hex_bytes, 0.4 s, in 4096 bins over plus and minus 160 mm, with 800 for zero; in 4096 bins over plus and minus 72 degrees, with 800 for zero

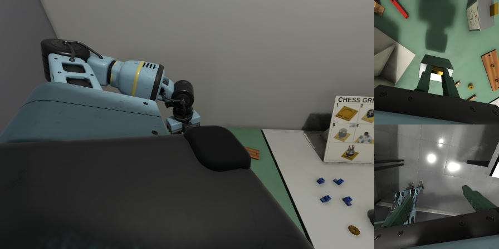R 457 190 -459, 0 100 0, 34 0 -94, 110. L -13 463 447, 0 100 0, 90 0 44, 23. Base. Head 70 40. Camera 623, 0 64 76, 100 0 0

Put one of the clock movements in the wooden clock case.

800800800800800800000BE661169A8038018B7FFF800800800800800
